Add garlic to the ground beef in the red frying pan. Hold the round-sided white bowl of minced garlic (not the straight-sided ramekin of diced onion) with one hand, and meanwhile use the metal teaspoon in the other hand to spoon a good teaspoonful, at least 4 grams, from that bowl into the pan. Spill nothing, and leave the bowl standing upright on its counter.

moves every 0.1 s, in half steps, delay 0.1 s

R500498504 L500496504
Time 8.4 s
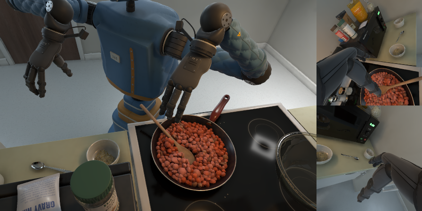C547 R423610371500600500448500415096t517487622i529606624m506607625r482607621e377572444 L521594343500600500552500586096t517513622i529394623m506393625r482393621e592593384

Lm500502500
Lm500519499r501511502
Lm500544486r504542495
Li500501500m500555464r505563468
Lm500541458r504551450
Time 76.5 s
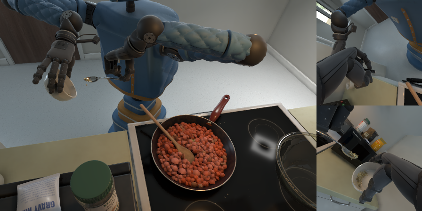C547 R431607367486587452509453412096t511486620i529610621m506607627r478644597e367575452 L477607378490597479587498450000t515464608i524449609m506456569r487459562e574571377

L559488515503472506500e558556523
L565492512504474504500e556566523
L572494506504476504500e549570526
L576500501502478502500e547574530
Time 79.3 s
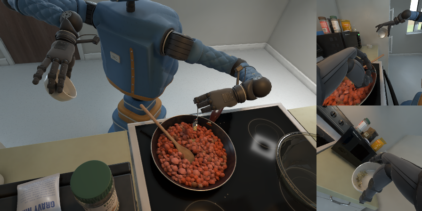C547 R431608367486587452508453412096t511486620i529610621m506607627r478644597e367575452 L548629375440575529573535559000t515464608i524449609m506456569r487459562e607632443

L506494497519500528500e506482503
L506494499519500530500e506480503
L508494499521500531500e504486498
L508494497521500529500e505486495
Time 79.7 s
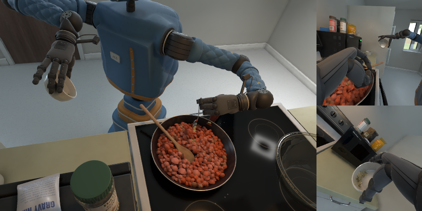C547 R431607367486587452508453412096t511486620i529610621m506607627r478644597e367575452 L549628374425554539564541565000t515464608i524449609m506456569r487459562e608628444

L508496497519500528500e505484493
L508496497519500528500e505484493
L508496499519500528500e505484493
L506496499519500530500e504488486
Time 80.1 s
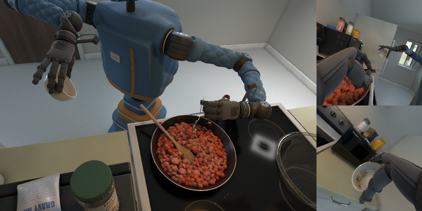C547 R431608367486587452508453412096t511486620i529610621m506607627r478644597e367575452 L551626373416530545554544572000t515464608i524449609m506456569r487459562e609624443

L506496497519500528500e503490490
L504498498512500518500
L502498502
hold
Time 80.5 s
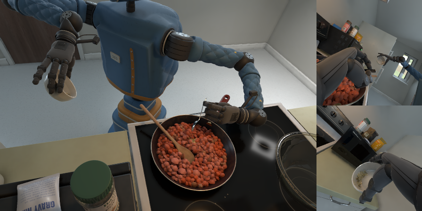C547 R431608367486587452508453412096t511486620i529610621m506607627r478644597e367575452 L552626372413511547547544577000t515464608i524449609m506456569r487459562e610623442

hold
hold
hold
L498496504
